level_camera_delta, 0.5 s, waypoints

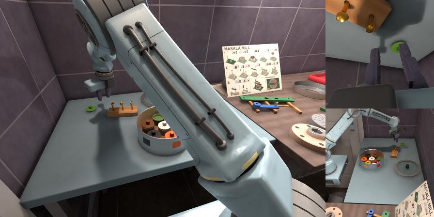R -246 302 588, -15 98 12, -63 0 -77, 28. Camera 402, 0 53 85, 100 0 0

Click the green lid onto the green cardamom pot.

R420522537497508498500
